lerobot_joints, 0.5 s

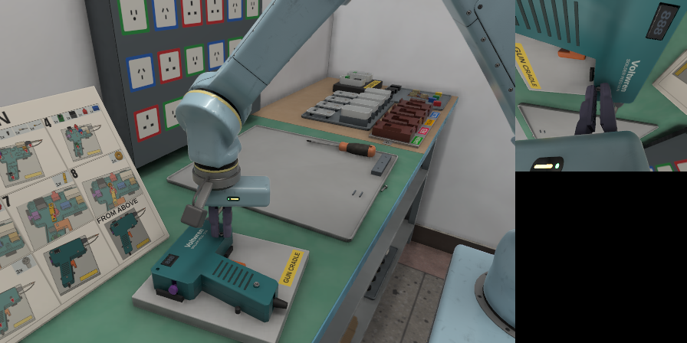R joints -28 32 -7 109 -6 45 63, 505 188 65, 0 0 -100, 84 54 0, 7. Torso joints 411. Base. Camera 199 555 414, 48 -75 -46, -84 -55 1
{"j1.pos": -28.3, "j2.pos": 32.4, "j3.pos": -7.2, "j4.pos": 108.8, "j5.pos": -6.2, "j6.pos": 45.4, "j7.pos": 63.2, "grip.pos": 9, "t1.pos": 410.7, "forward.pos": 0.0, "left.pos": 0.0, "turn_left.pos": 0.0}

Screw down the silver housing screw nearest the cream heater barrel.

{"j1.pos": -41.3, "j2.pos": 34.4, "j3.pos": -25.6, "j4.pos": 109.3, "j5.pos": 9.4, "j6.pos": 47.6, "j7.pos": 114.5, "grip.pos": 0, "t1.pos": 410.8, "forward.pos": 0.0, "left.pos": -0.1, "turn_left.pos": 0.0}
